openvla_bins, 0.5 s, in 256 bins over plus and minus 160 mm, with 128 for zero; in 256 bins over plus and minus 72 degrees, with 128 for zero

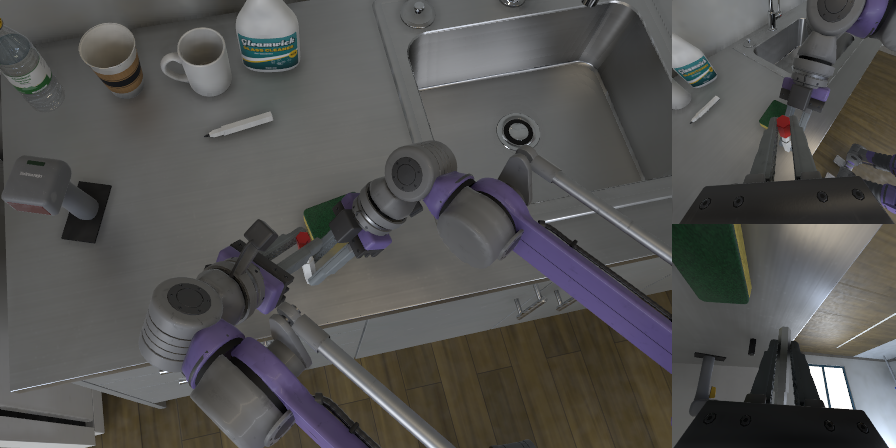R -33 67 893, -58 56 60, 41 83 -38, 17. L -40 23 791, 47 -31 83, 81 53 -26, 16. Camera 945, 2 -36 -93

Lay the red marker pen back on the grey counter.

128 128 128 128 128 128 1 129 137 149 128 128 128 0
